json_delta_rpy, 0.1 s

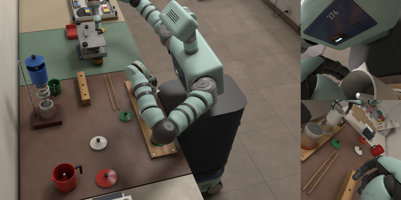R 468 -335 256, 0 0 -100, 10 100 0, 40, tips 13 4 97, 13 75 97, 6 37 62. L 312 80 166, 2 -2 -100, 77 64 0, 69, tips 13 1 105, 17 -81 105, 3 -80 105. Base. Camera 655 1101 1177, -23 -67 -70, -96 28 4

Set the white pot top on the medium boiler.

{"left": {"position": {"x": -0.4, "y": -0.4, "z": -3.1}, "rotation": {"roll": -0.1, "pitch": -0.2, "yaw": 0.0}, "grip": 0.67}}
